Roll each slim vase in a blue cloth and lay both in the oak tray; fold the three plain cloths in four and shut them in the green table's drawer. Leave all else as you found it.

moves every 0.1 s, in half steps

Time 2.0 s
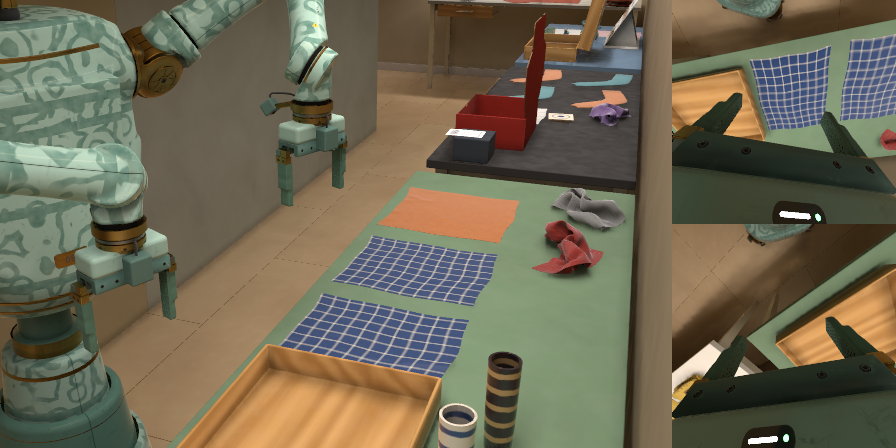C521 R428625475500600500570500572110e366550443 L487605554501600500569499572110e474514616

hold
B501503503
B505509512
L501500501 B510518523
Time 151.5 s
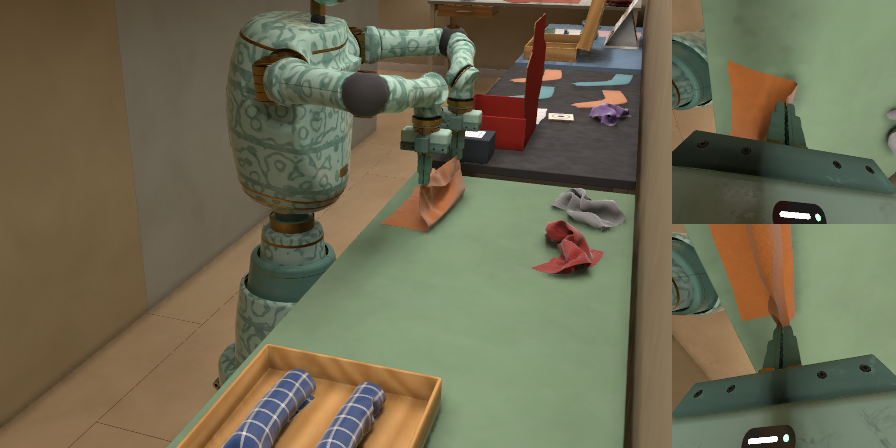C521 R549643681500600500594500465001e511576621 L579647742500600500594500465002e582580813

R542498483 L534498486
R544512482 L535510484
R540522483 L531520486
R531526486 L524524490
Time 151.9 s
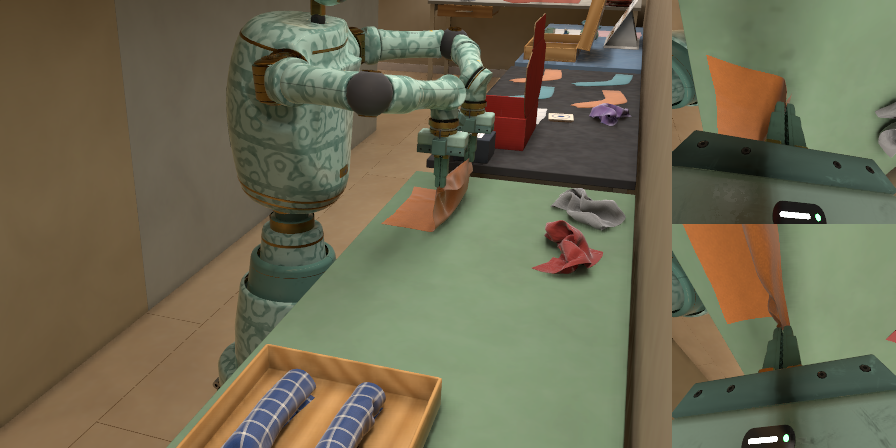C521 R560644677499600500594501465001e514577623 L588649739499600500594501465002e582582809

R513528493 L511526497
R497532503 L497528503
R483536509 L483530509
R472538514 L475532511
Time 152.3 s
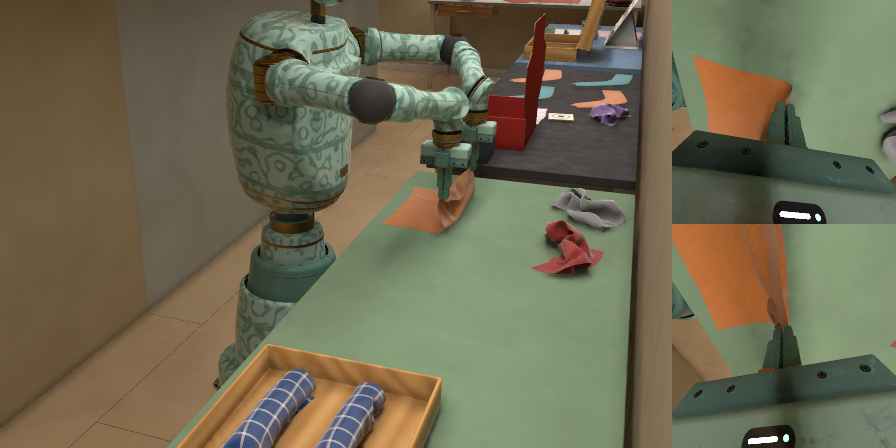C521 R560652677500600500594500465001e514581623 L588655739500600500594500465002e582586809

R465538516 L469532514
R462538518 L468532516
R463534517 L469530514
R463530517 L469526514
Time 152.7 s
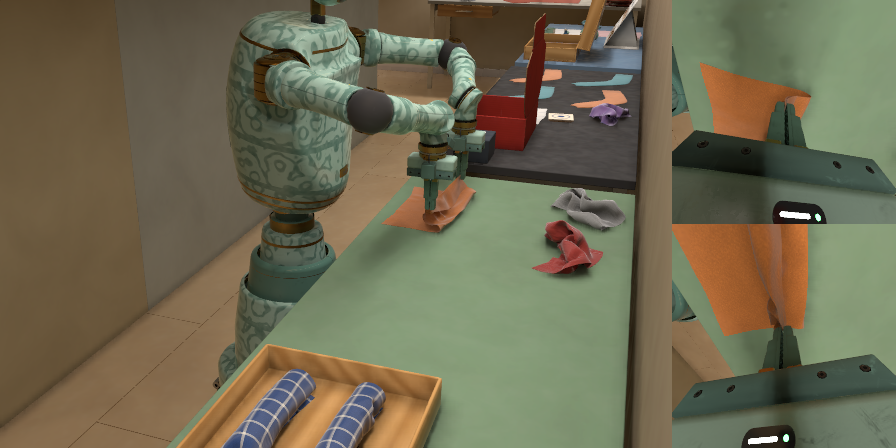C521 R553660680500600500594500465001e513586622 L581662742500600500594500465002e581590812

R463526517 L469522514
R463524517 L468520516
R463522517 L466518514
R465520516 L470516513
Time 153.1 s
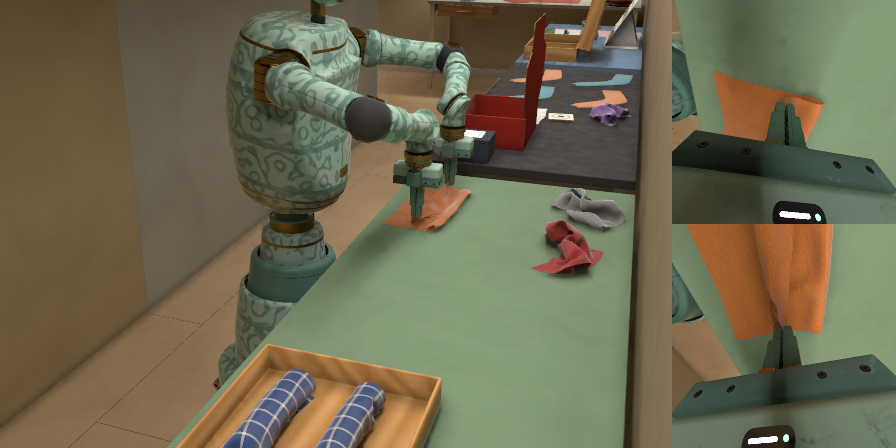C521 R545665684500600500594500465001e513590622 L575667745500600500594500465002e580593814

R468516513 L473514513
R470514513 L473512513
R473512513 L475510511
R476510510 L477510509
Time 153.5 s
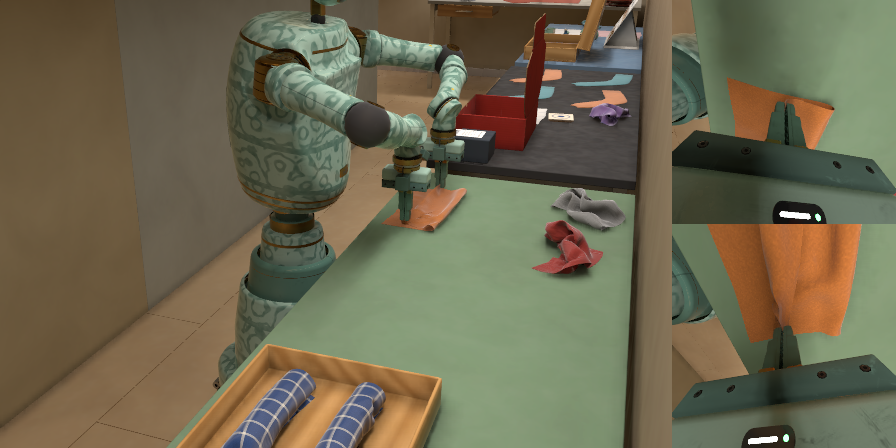C521 R539669686500600500594500465001e512593622 L569670747500600500594500465002e580595815

R480508509 L480508506
R483508506 L483506506
R490504504
L497500503
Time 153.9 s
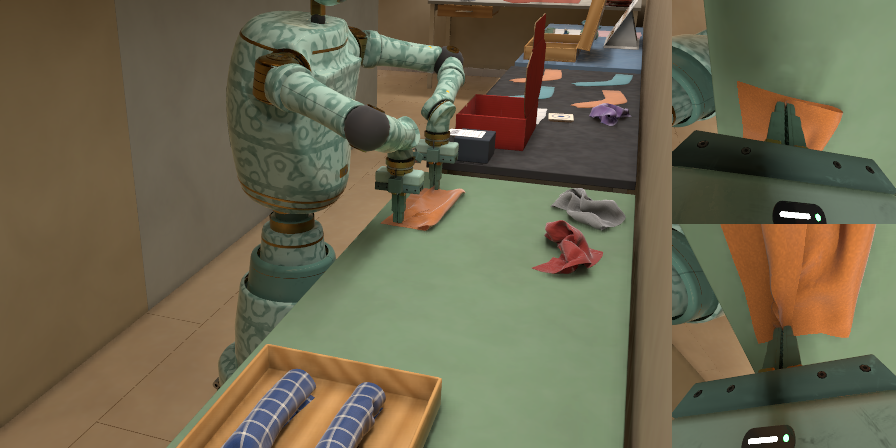C521 R536671687500600500594500465001e512594623 L566671748500600500594500465002e579596816

hold
hold
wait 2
R496500501501500499510 L496500501500500500510
R493500501501500499513 L493500501500500500513
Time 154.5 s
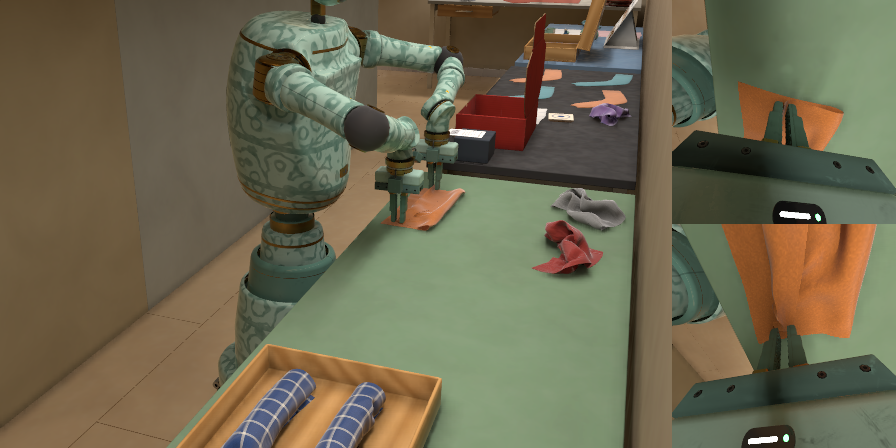C521 R535671688500600500594500465015e512594622 L565671749500600500594500465015e579596816

R492500503 L492500503
R492498503500500500507 L490500504500500500507
R493498504 L490500504
R494500503
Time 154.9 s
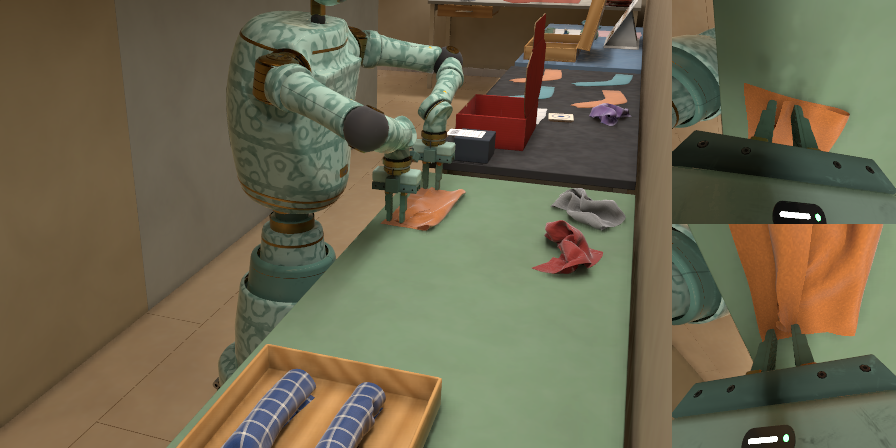C521 R534670688501600500594499465022e512595622 L564671749500600500594500465022e579596816

R496500501 L496498501
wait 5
R499500501
hold
hold
hold
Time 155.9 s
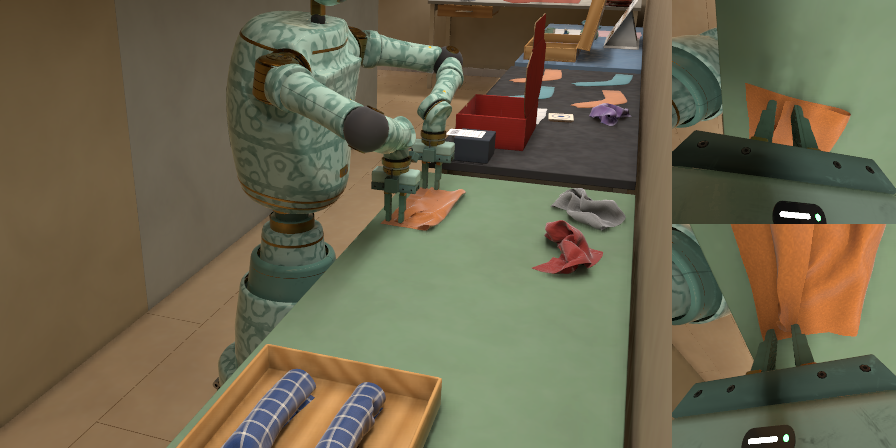C521 R534671688501600500594500465022e512595622 L563671749500600500594500465022e579596816

R501486501 L500486500
R503474500500500500503 L503474500500500500503
R503470497 L503470500
R504472496 L504472499
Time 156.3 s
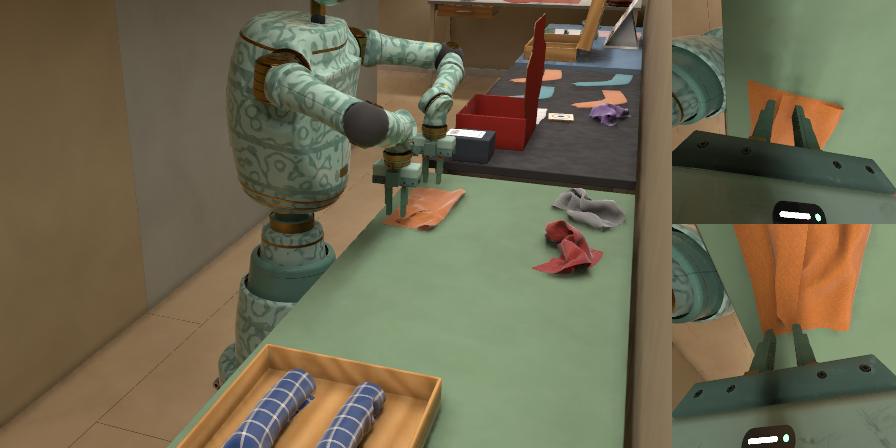C521 R534666688501600500594500465025e512592622 L564666749500600500594500465025e580593817

R513480496 L514480494
R527490493 L527490487500500500504
R541496487 L541494482
R551496483500500500504 L552496476
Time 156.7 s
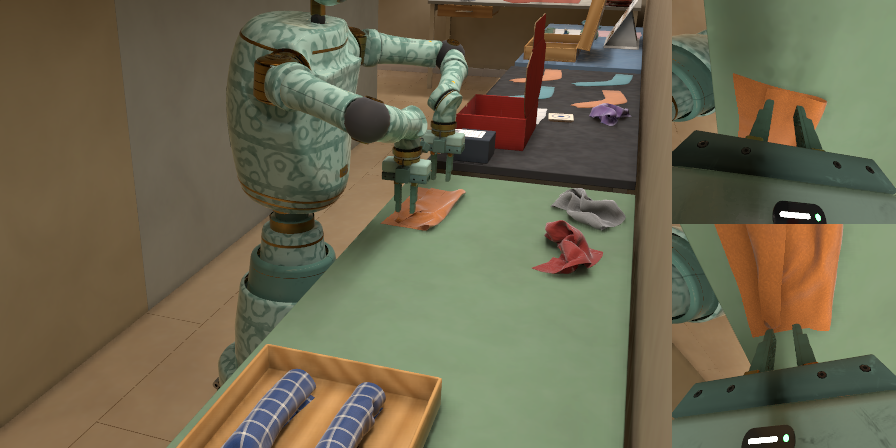C521 R541664686500600500594500465025e512590622 L571664746500600500594500465029e580591815

R554496480 L555496473
R554496480499500499504 L555496473500500500504
R548496483 L549496476
R538498487 L540498483
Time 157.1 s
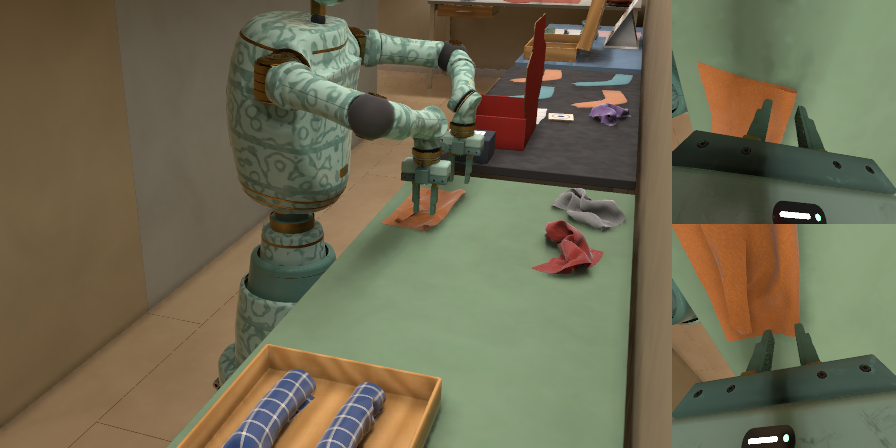C521 R552663682500600500594500465030e514588623 L582664741499600500594501465033e581591811

R520498494500500500500 L520498491
L506498497
hold
R499500499
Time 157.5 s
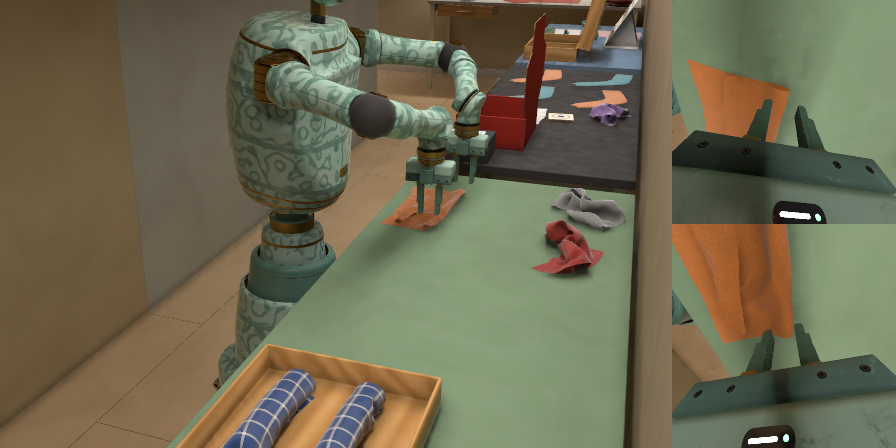C521 R553663682500600500594500465030e515588624 L584663740499600500594501465033e582591810

hold
hold
L499500501
hold
L499500501
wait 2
R500506500 L499506501
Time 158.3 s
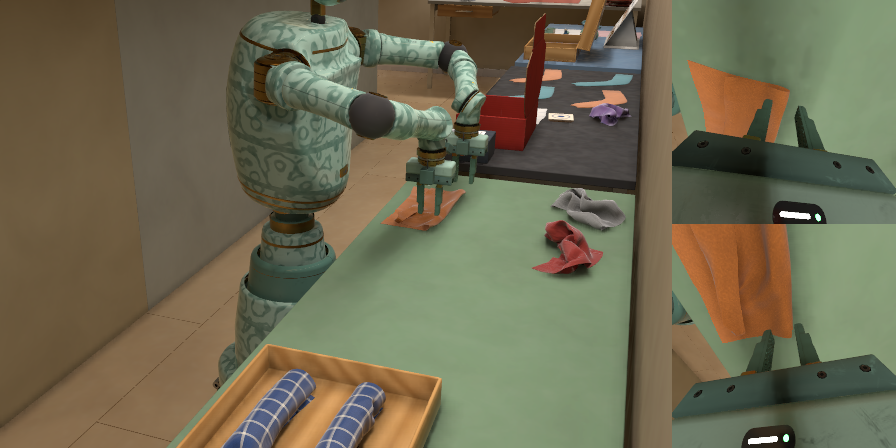C521 R553663682500600500594500465030e515588624 L584664741500600500594500465033e581591810

R500514500 L497516500
R500522500 L497522500
R500524500 L497524500
R500526500 L499524501499500499500
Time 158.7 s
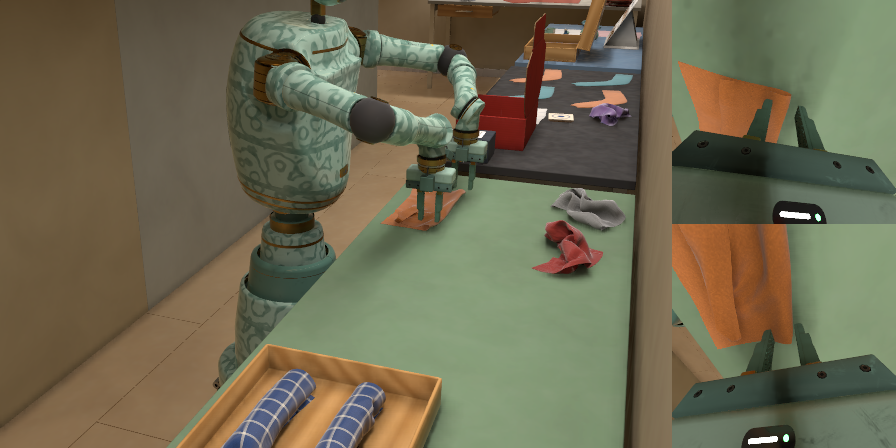C521 R554668682500600500594500465030e515591624 L584669741500600500594500465033e581594810

R501524501 L497524500
R501520501 L500522500
R500516500500498500500 L497518500
R500510500
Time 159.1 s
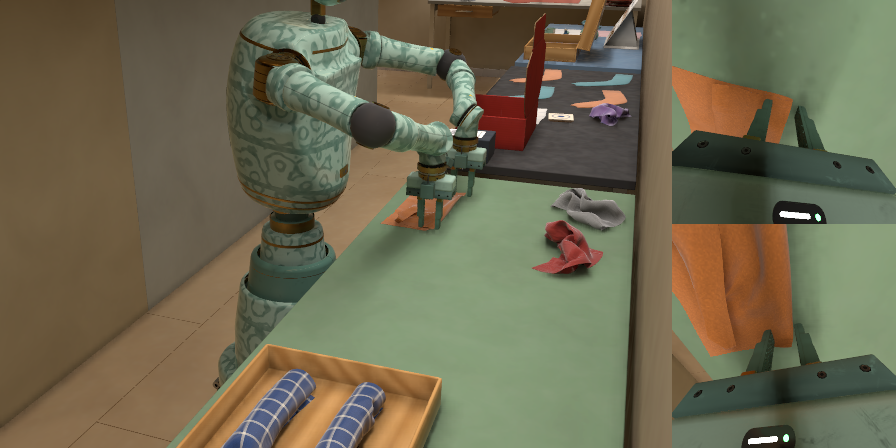C521 R554672682500600500594500465030e515593625 L584673741500600500594500465033e581597809

hold
L500502500
hold
R500502500500500500495 L500502500500500500495
R501502499
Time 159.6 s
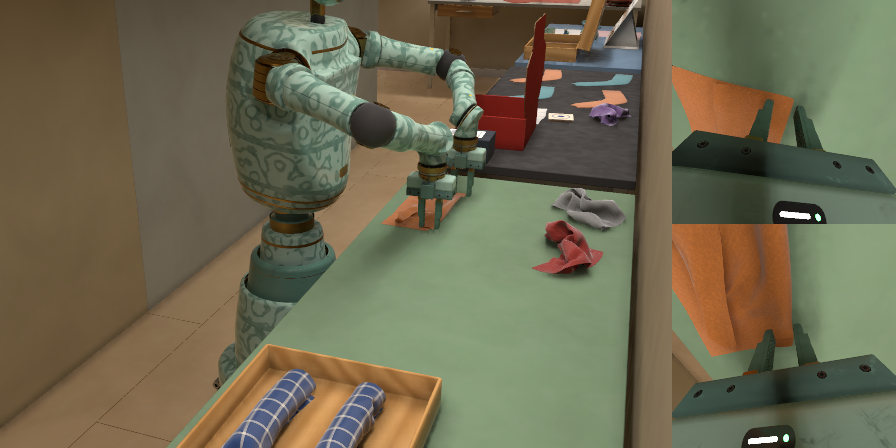C521 R554672682500600500594500465025e515594625 L583673741500600500594500465028e581597809

R503502497500500500494 L499502501500500500494
R506502497
R506502497499500499495 L499502501500500500494
R504502499
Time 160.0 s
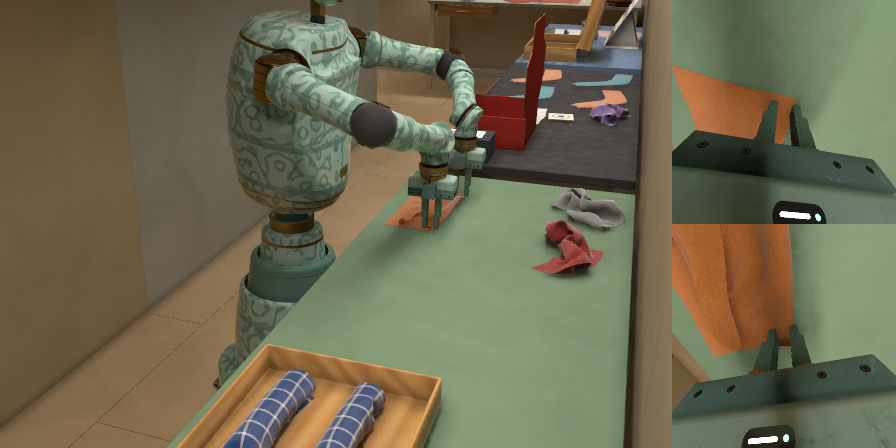C521 R555672681500600500594500465017e516593625 L583673741500600500594500465018e581597809

R504502499501500499495 L499502501500500500495
R506502497
R504502496499500499497 L499502501501500499496
R506502497
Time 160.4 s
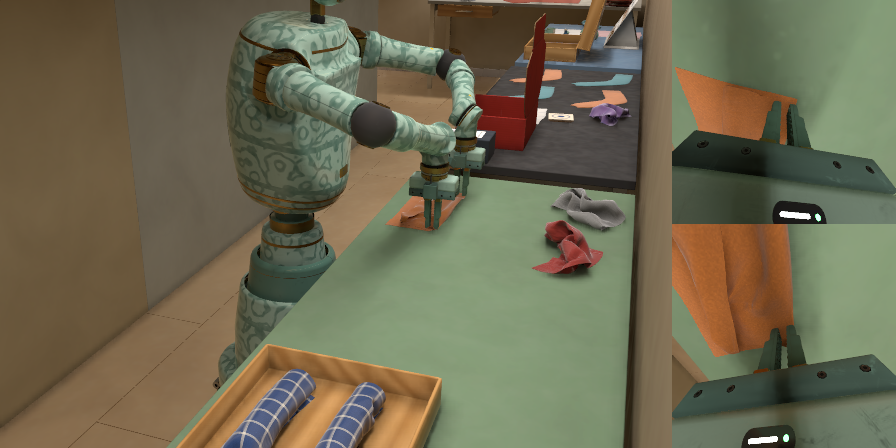C521 R556672681500600500594500465009e516593625 L583673741500600500594500465010e581597809

R504502499500500500497 L499502501500500500497
R504502499
R503502497500500500495 L499502501500500500495
R503502497
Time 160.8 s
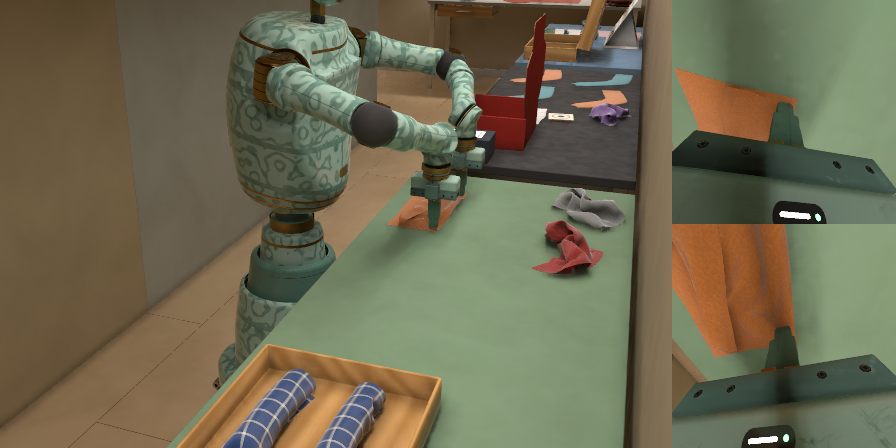C521 R557672681500600500594500465000e516593626 L583673741500600500594500465000e581597809

R503502497
hold
hold
hold
R499492499500500500510 L497490503500500500510
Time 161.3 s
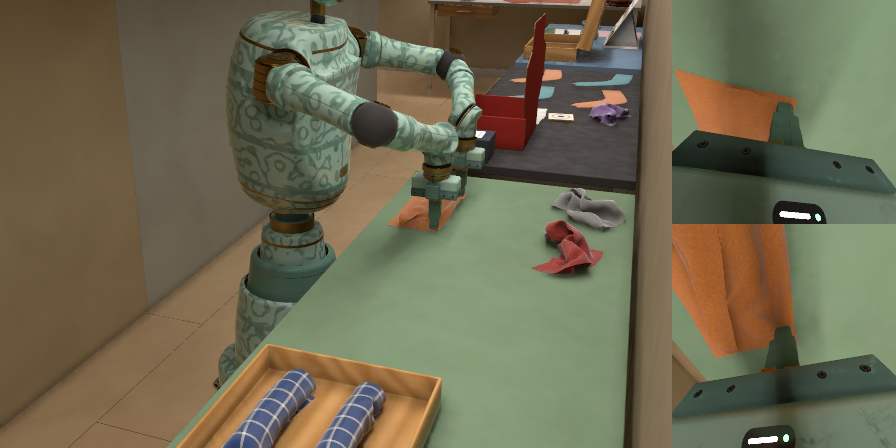C521 R557672681500600500594500465000e516593626 L583673741500600500594500465000e581597809

R497480500500500500509 L494480503500500500509
R494474503 L494474503
R490474504499500499507 L490474504500500500506
R479478507 L477478509
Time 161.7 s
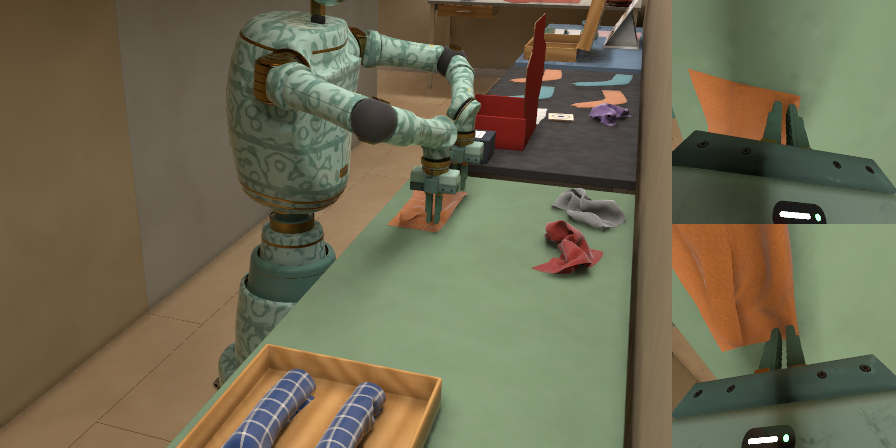C521 R556667681500600500594500465008e516591625 L581668742500600500594500465014e581594811

R466482514500500500514 L462482516500500500508
R449484520 L448484524
R441484523501502501507 L438486528500500500507
R436486524 L432488528
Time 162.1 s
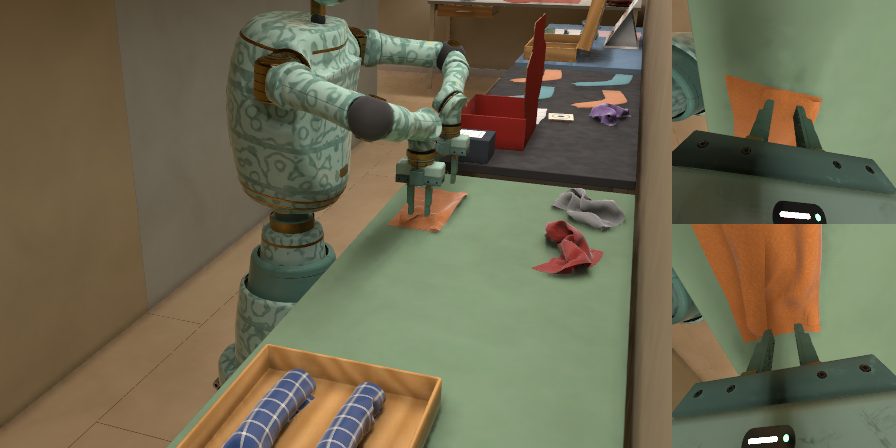C521 R546664684500600500594500465029e513589623 L571665746501600500594499465029e580592815

R438490526500500500507 L434490527501500501508
R445492521 L443492523
R459492516 L458492520
R477496509 L477496511
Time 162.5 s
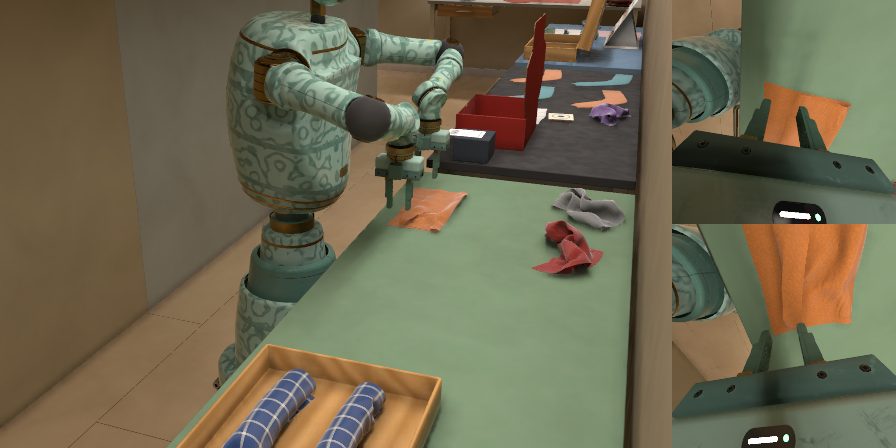C521 R535662689501600500594499465036e513589622 L559663751500600500594500465037e580591817

hold
hold
hold
R492506500501500501491 L497502500500500500497
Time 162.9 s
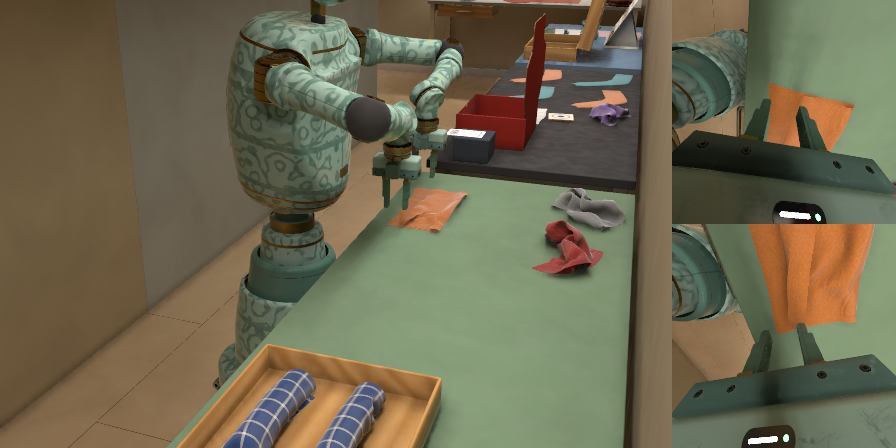C521 R534662689500600500594500465036e513590622 L558663751500600500594500465037e580591817

R484516499501500501483 L497508500500500500496
R480522497500500500500 L497512500
R482524499500500500495 L499512499500500503500
R487522499 L499512499
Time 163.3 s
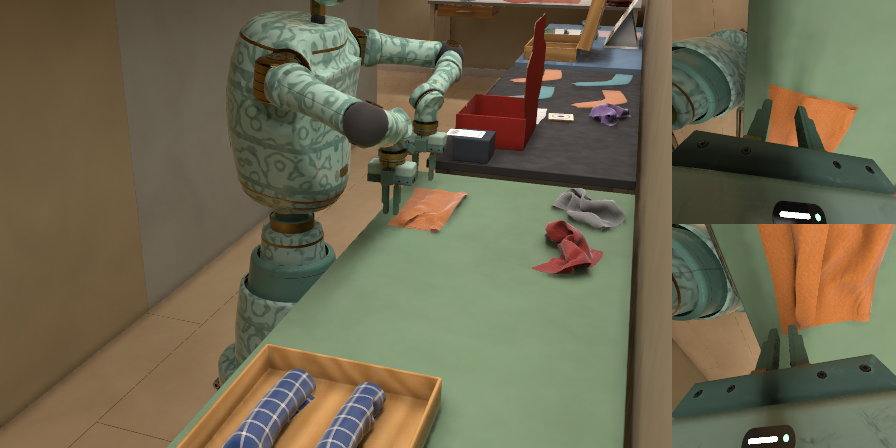C521 R531666689500600500594500465014e511592622 L558665751499600500594501465033e580592817

R493522499 L497512500
R497520500 L497512500
R499516501 L500510500500500500497
R499510501 L500510500
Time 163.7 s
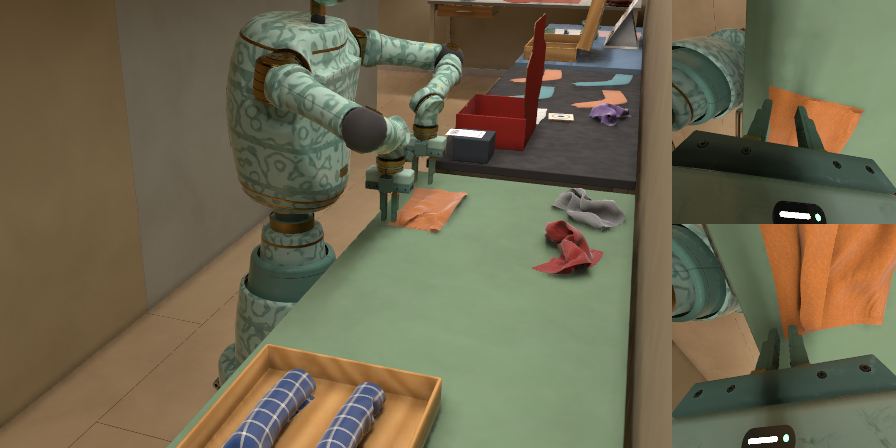C521 R530671689500600500594500465014e511595622 L558668751499600500594501465031e580594817

R500506500500500500505 L499508501
R501504499 L497506500
R506500497500500500504 L499504499
R508498497 L500504500
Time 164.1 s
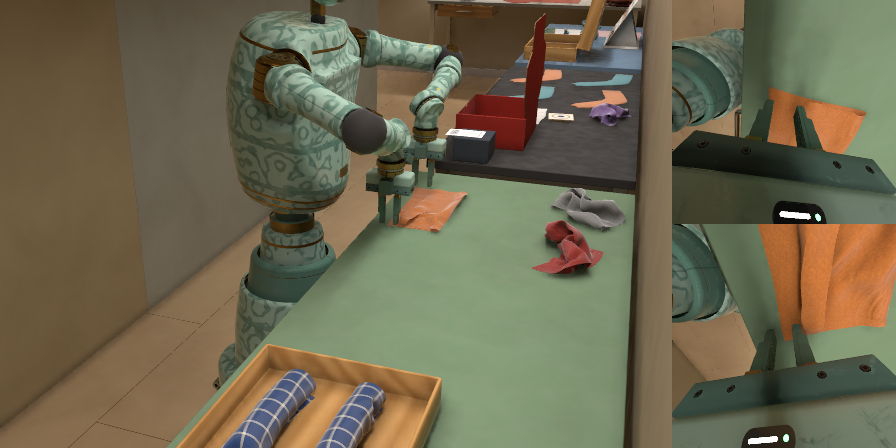C521 R530672688500600500594501465023e511596622 L558669751499600500594501465030e579595816

R511498497500500500505 L499504501
R513500496 L499504501
R513500496499500499504 L500504500
R511500494
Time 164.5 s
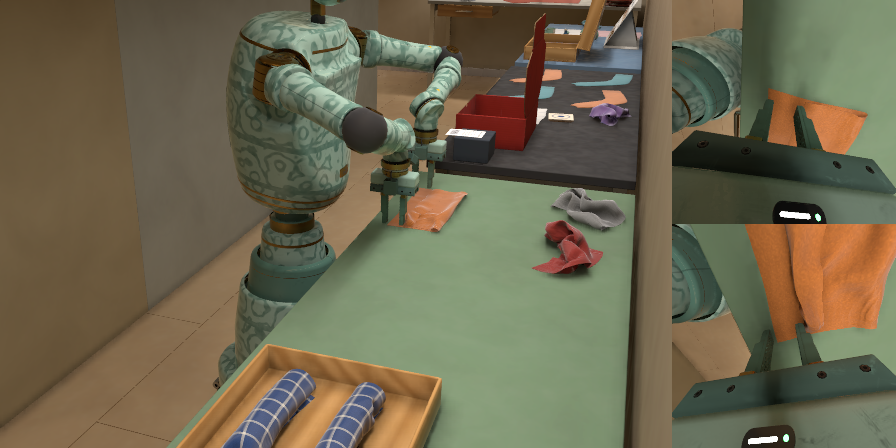C521 R533672687500600500594500465032e511595622 L558670751499600500594501465030e579596816

R511500494500500500504 L500502500
R510498496 L499502501
R508498497
hold
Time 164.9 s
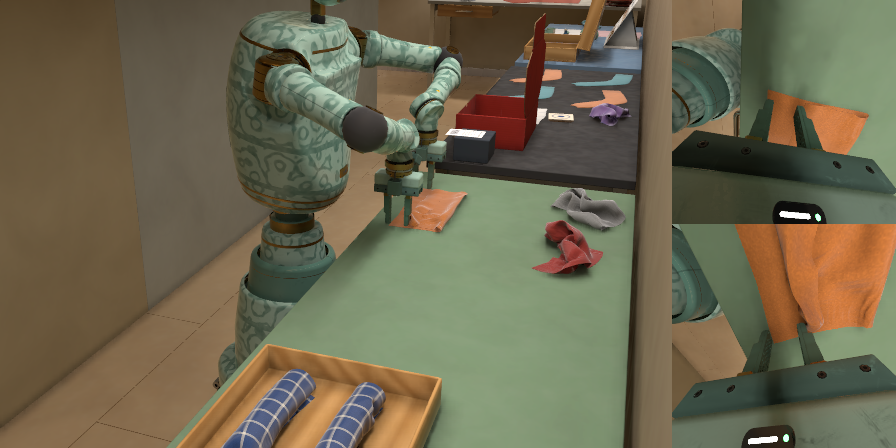C521 R535672686500600500594500465036e511595622 L558671751499600500594501465030e579596816

L500500500
hold
hold
R500500500500500500497 L500500500
R504500499500500500494 L500502500
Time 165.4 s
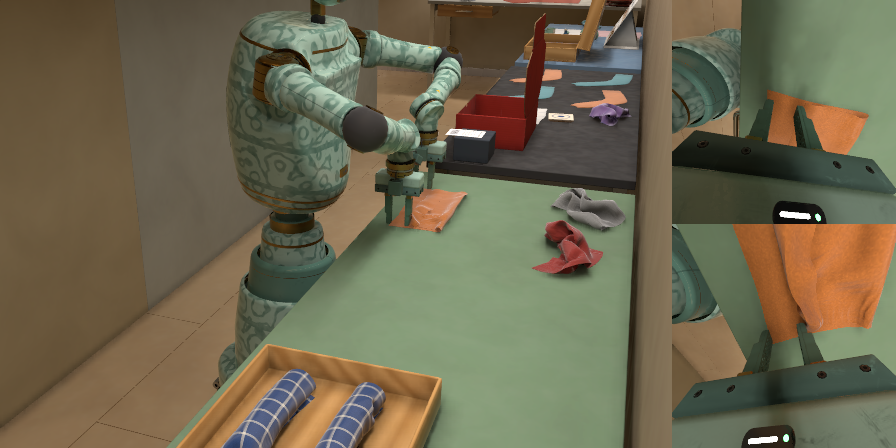C521 R535672686500600500594500465033e511595622 L558671751499600500594501465030e579596816

R506500497 L500504500
R506498497 L501506499
L501506499
R500500500 L500504500
